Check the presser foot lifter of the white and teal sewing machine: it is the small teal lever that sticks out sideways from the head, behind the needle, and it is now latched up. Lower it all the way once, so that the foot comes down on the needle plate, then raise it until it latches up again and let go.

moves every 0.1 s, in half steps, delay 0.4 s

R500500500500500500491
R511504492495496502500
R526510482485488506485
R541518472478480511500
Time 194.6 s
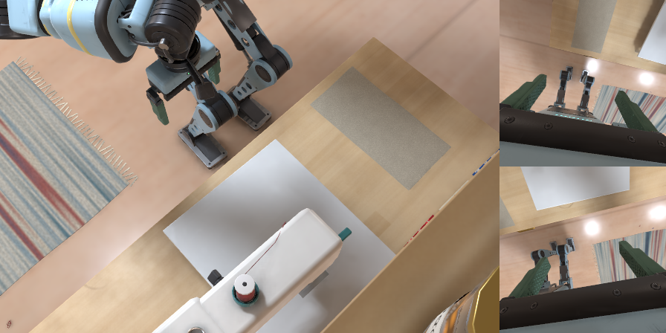C565 R472739391499600500427499432110e401704414 L547719448500600500427500431110e575701510

R554522466471474511490
R564524460465470513500
R573524456462466515491e567492476
R581526454459462516500e570512457
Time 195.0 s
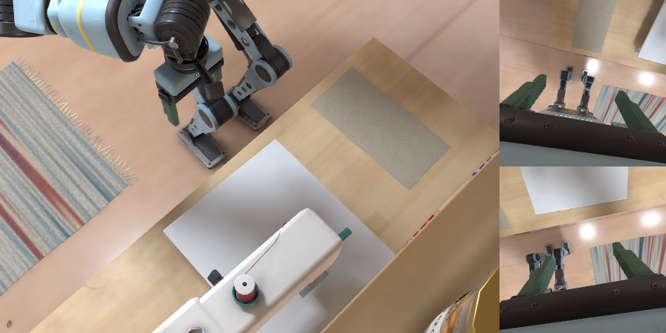C565 R476741388497600493431493428092e403702414 L547719448500600500427500431110e575701510

R588528451456460517491e573522452
R591528448453460517500e577528454
R596528448452458516491e578536455
R596528448453458517500e575542457
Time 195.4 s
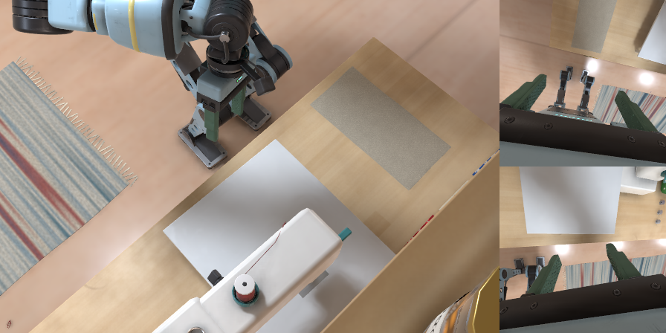C565 R493747379491592463456463418072e420699409 L547719448500600500427500431110e575701510

R594526447453458517491e569550459
R588524446453460517500e560560458
R582524448456462517500e550566460
R572522446460464514500e536556470
